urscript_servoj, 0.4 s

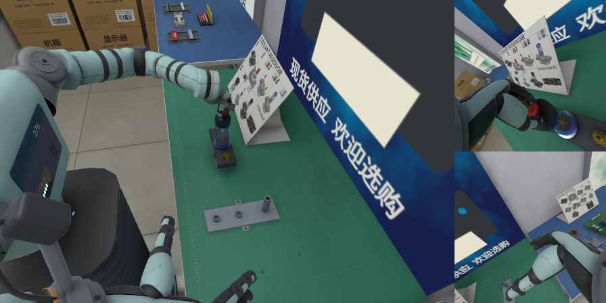R joints -3 93 54 129 -108 91 -89, 363 -304 528, 44 75 -48, 71 -63 -33, 81, tips 13 -10 103, 18 89 104, 3 90 105. L joints 56 53 -47 106 94 -145 160, 509 279 210, 0 2 -100, -57 -82 -2, 21, tips 13 -21 105, 20 -54 105, 5 -56 105. Torso joints 311. Base. Camera 352 -412 801, 17 65 -74, 98 -22 3
servoj([-0.0591, 1.6190, 0.9496, 2.2473, -1.8918, 1.5806, -1.5601]) # right
rq_move(0) # right
set_thumb([0.013, -0.010, 0.103]) # right
set_index([0.018, 0.089, 0.104]) # right
set_middle([0.003, 0.090, 0.105]) # right
servoj([0.9735, 0.9229, -0.8283, 1.8459, 1.6477, -2.5301, 2.7875]) # left
rq_move(187) # left
set_thumb([0.013, -0.021, 0.105]) # left
set_index([0.020, -0.054, 0.105]) # left
set_middle([0.005, -0.056, 0.105]) # left
set_torso([0.311])
set_base([0.000, 0.000, 0.0000])

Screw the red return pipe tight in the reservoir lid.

servoj([0.7563, 1.0048, -0.6031, 1.9738, 1.2723, -1.9454, 1.8182]) # left
rq_move(241) # left
set_thumb([0.013, -0.032, 0.102]) # left
set_index([0.020, -0.049, 0.103]) # left
set_middle([0.005, -0.052, 0.103]) # left
set_base([0.000, 0.000, 0.0001])
